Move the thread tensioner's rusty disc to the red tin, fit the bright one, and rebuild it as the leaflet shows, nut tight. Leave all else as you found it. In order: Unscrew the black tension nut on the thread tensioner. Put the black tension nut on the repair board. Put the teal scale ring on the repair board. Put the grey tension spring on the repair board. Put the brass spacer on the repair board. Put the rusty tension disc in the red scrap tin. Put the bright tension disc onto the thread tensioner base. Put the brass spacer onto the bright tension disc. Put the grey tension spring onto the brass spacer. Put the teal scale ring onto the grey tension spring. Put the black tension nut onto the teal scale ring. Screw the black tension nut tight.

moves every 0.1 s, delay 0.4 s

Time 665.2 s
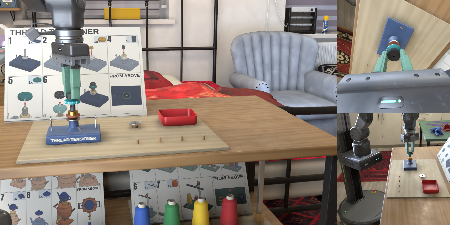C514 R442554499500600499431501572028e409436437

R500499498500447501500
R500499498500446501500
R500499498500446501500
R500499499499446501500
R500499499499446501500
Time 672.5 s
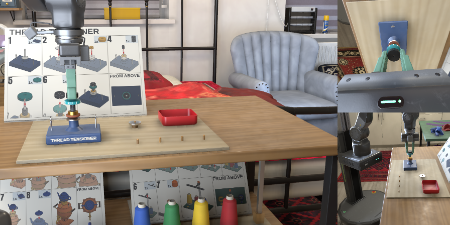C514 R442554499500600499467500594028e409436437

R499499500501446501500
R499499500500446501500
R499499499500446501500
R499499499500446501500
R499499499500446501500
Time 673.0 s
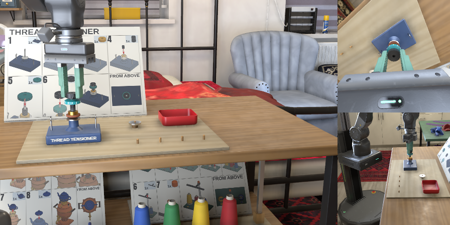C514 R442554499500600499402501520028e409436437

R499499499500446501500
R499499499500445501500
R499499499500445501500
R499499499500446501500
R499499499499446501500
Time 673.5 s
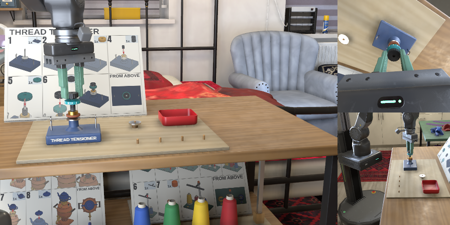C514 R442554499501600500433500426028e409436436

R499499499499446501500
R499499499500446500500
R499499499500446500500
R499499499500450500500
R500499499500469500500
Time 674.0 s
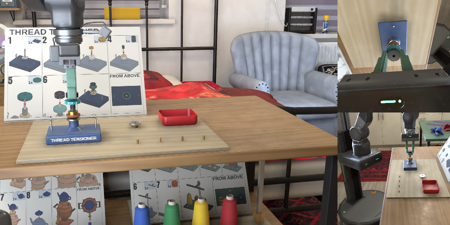C514 R442554500500600500531500405028e409436436

R500499499500489500500
hold
hold
R500499499500500500510
R499499499500500500508
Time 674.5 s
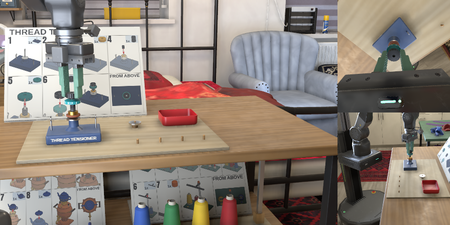C514 R442554500500600500589500455028e409436436

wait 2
R500499499
hold
R500499499500504500500
R500499499500523500500
R500499499500543500500
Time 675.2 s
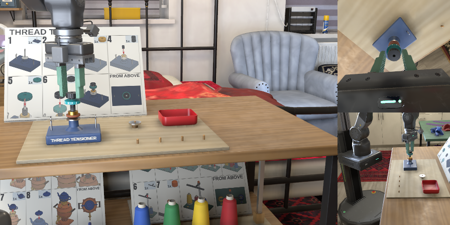C514 R442554500500600500590500456036e409436436

R500500499500553500500
R499500499500554500500
R499499499500554500500
R500499499500554500500
R500499499499554500500
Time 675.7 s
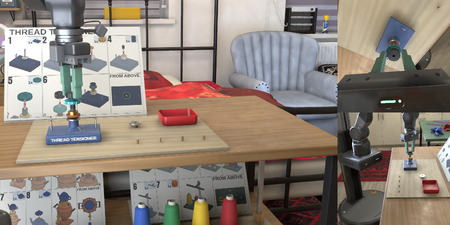C514 R442554500500600500562500421036e409436436

R500500499499554500500
R500500499500554500500
R500499499500555500500
R499499499500555500500
R499499499500554500500
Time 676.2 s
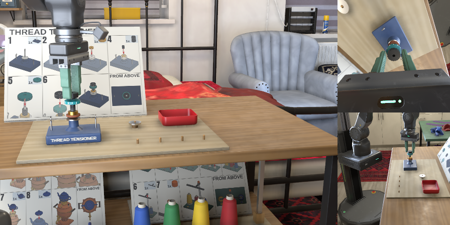C514 R442554500500600499463499407036e409436437

R500499499500554500500
R500499499500554500500
R500500499500554500500
R500500499499554500500
R500499499499554500500
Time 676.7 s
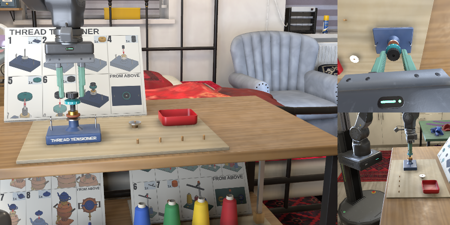C514 R442554499500600500401500485036e409436436

R499499499500554500500
R499499499500554500500
R500499499500554500500
R500500499500554500500
R500500499500554500500
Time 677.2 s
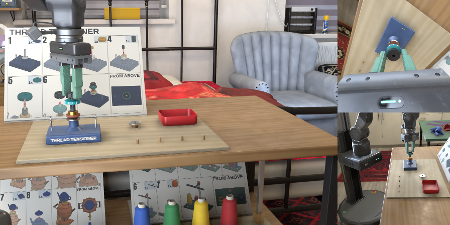C514 R442554500500600499437500578036e409436437

R500499499500554500500
R500499499500554499500
R500499499500554499500
R499499499500554500500
R500499499500554500500
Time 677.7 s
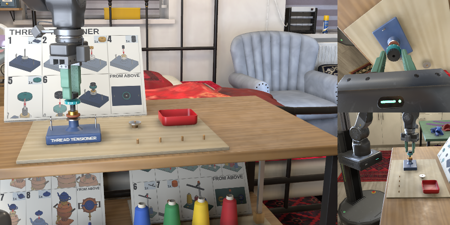C514 R442554499499600500535500594036e409436437

R500500499500551500500
R500500499500532500500
hold
hold
R499499499500500500464
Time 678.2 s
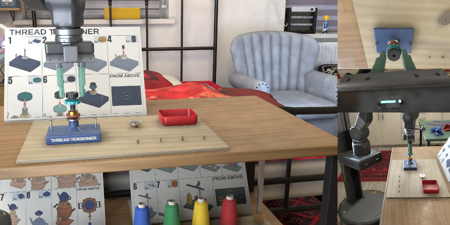C514 R442554499500600500598500518036e409436436

hold
hold
hold
R500499499500496500500
R500499499500477500500
R500499499501456500500
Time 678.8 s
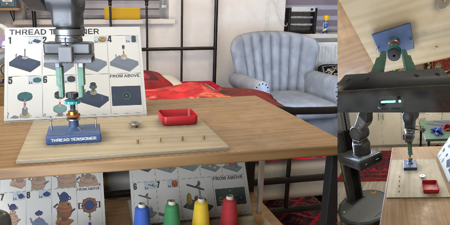C514 R442554499500600500600500499029e409436436

R499499499501447500500
R499499500500446500500
R499499500500446500500
R499499499501446500500
R499499499501446501500
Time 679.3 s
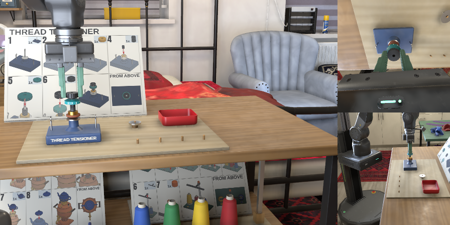C514 R442554499500600500594500534028e409436436

R499499499500446501500
R499499499500446500500
R499499499500446500500
R499499499500446500500
R499499499500445501500
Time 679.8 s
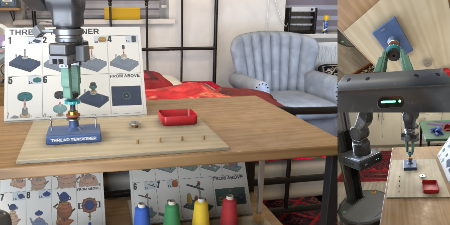C514 R442554499500600500519500598028e409436436

R499499499500445501500
R499499499501446501500
R499499499501446501500
R499499499501446501500
R499499499500446501500
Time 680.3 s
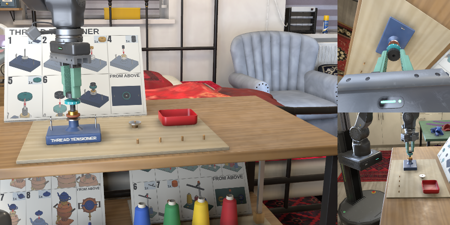C514 R442554499500600499425500566028e409436437

R499499499500446501500
R499499499500446501500
R499499499500446501500
R499499499500446501500
R499499499500446501500
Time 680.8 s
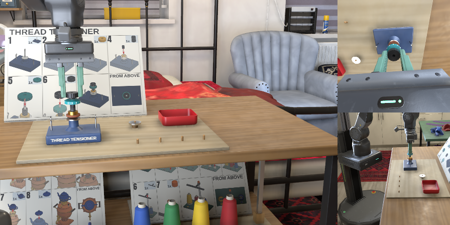C514 R442554499501600499405500468028e409436436

R499499499500446501500
R500499499500446501500
R500499499500446501500
R500499499500445500500
R499499499500445500500
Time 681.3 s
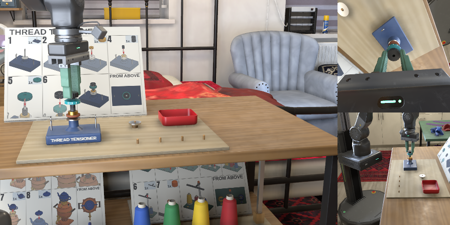C514 R442554499501600500479500402028e408436436

R499499499500450500500
R499499499500469500500
R500499499500489500500
hold
hold
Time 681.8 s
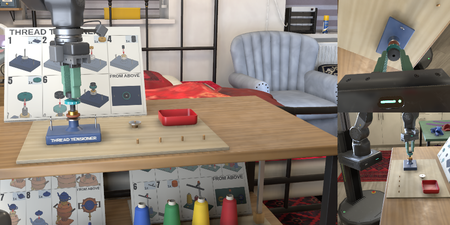C514 R442554499500600500574500433028e409436436

R500499499500500500510
R500499499500500500508
hold
hold
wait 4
R499500499500504500500
